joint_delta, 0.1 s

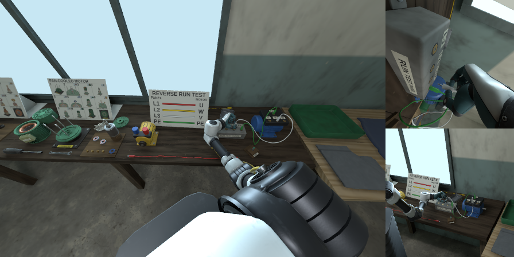R joints 10 23 67 -54 -75 19, 376 -590 916, -53 -78 -33, 83 -56 -1, 2, tips 18 34 106, 19 57 108, 7 45 63, -10 43 56, -22 42 51. Torso joints 427. Base. Head -33 49. Camera 58 -47 1526, 55 -35 -76, -54 -84 0

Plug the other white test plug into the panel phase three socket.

R499500501501500500498t500507497i501494497m500500500r500500500l501499501 B500500500
